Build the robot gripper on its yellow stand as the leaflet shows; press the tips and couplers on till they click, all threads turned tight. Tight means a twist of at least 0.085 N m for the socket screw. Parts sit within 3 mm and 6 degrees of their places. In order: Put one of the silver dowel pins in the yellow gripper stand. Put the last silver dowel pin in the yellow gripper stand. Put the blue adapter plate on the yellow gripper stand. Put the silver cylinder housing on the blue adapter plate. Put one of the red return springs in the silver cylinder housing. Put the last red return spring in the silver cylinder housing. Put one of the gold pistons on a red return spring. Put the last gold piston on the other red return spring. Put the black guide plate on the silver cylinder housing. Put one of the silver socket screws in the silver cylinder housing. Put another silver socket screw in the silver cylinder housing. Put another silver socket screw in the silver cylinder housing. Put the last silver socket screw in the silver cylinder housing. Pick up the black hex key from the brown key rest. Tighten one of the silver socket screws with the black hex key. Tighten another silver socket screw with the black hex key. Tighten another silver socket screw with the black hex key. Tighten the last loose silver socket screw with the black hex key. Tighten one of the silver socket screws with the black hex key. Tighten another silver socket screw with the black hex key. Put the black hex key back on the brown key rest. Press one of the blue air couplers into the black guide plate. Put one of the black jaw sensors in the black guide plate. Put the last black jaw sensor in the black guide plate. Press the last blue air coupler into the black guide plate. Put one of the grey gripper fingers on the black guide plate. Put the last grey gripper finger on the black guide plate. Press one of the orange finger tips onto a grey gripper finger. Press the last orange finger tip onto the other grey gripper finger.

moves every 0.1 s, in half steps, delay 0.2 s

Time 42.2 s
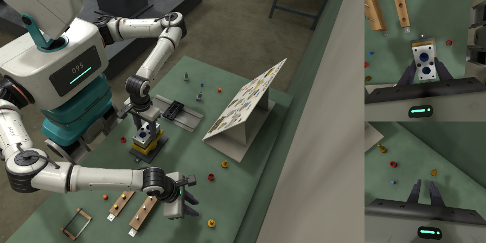C553 R515710312547588499499500400028e410633312 L466702385499600499414500551058e494623455

hold
L500500500500500500510
L500500500500500500507
hold
hold
hold
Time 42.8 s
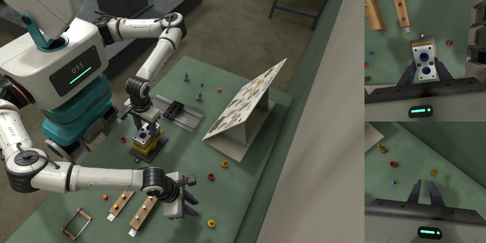C553 R515710312547588499499500400028e410633312 L466702385499600499414500551058e494623454

hold
L500488500
L500466500
L484450503500500500493
L451444509
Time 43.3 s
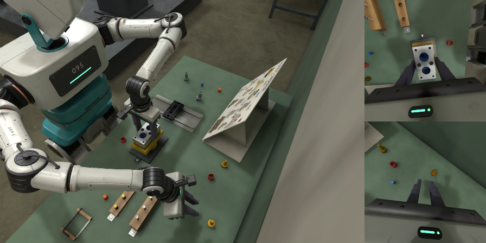C553 R515710312547588499499500400028e410633312 L466701385499600499414500551065e494623454

L422458516500500500491
L405484519
L407518519502500499493
L417550516e485502454
L435576512
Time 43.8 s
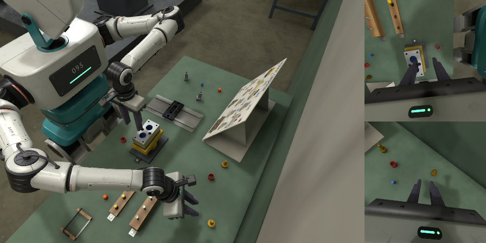C553 R515710312547588499499500400028e410633312 L451691388500600499414501551049e492615452

L459590508
L480588505
L492572502
L498544501498500501497
L500518500498500501497
